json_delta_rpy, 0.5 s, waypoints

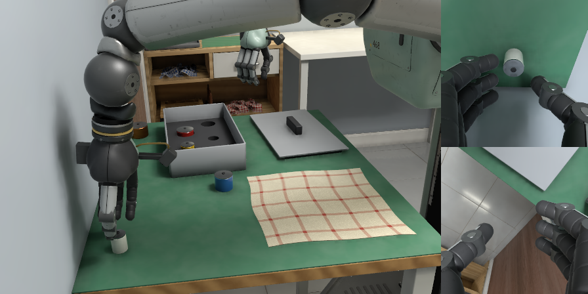R 364 -329 114, 0 0 -100, 75 66 0, 46, tips 0 -33 145, 23 31 146, 0 31 146, -23 31 146. L 717 291 62, 13 -1 -99, 6 100 0, 35, tips 0 27 145, 23 -25 146, 0 -26 147, -23 -25 147. Base. Camera 592 906 449, -8 -91 -41, -99 11 -4

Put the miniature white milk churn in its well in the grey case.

{"right": {"position": {"x": -0.1, "y": -0.2, "z": -0.1}, "thumb": {"thumb_x": 0.0, "thumb_y": 0.1, "thumb_z": 0.1}, "index": {"index_x": 0.0, "index_y": -0.2, "index_z": 0.1}, "middle": {"middle_x": 0.0, "middle_y": 0.3, "middle_z": 0.1}, "ring": {"ring_x": 0.0, "ring_y": 0.3, "ring_z": 0.1}}, "left": {"position": {"x": -3.4, "y": -0.4, "z": -27.5}, "grip": 0.17, "thumb": {"thumb_x": 0.0, "thumb_y": -7.9, "thumb_z": 0.0}, "index": {"index_x": 0.0, "index_y": 6.7, "index_z": 0.7}, "middle": {"middle_x": 0.0, "middle_y": 7.1, "middle_z": 0.0}, "ring": {"ring_x": 0.0, "ring_y": 6.5, "ring_z": 0.0}}, "base": {"forward": 0.0, "left": -0.1, "turn_left": 0.0}}
